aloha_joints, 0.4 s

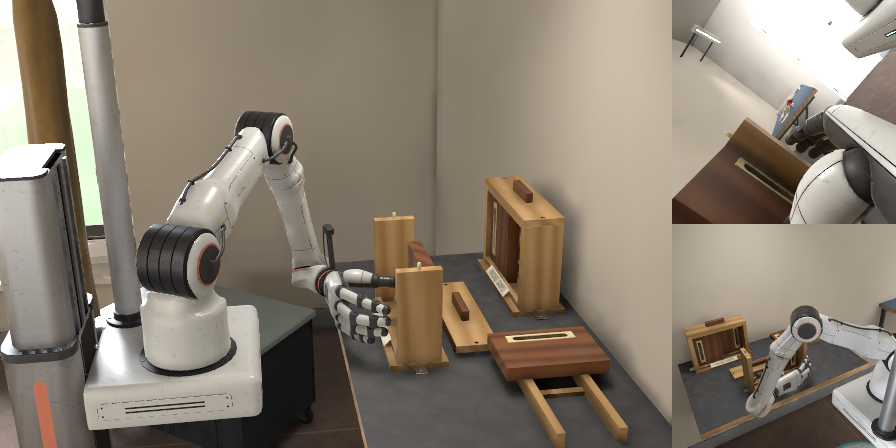R joints -61 62 96 -105 133 -158, 474 215 117, 88 -48 1, -48 -87 5, 136, tips 20 -20 173, 30 153 175, 6 154 176, -18 154 170, -40 151 143. Torso joints 517. Base. Camera 198 -1357 880, 9 93 -35, 99 -11 -3
[-1.062, 1.083, 1.681, -1.828, 2.313, -2.761, 1.00, 0.020, -0.020, 0.173, 0.030, 0.153, 0.175, 0.006, 0.154, 0.176, -0.018, 0.154, 0.170, -0.040, 0.151, 0.143, 0.517, 0.000, 0.000, 0.000]

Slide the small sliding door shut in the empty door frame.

[-1.074, 1.090, 1.666, -1.825, 2.332, -2.778, 1.00, 0.021, -0.018, 0.173, 0.030, 0.154, 0.174, 0.006, 0.156, 0.175, -0.018, 0.156, 0.169, -0.040, 0.152, 0.142, 0.517, 0.000, 0.000, 0.000]
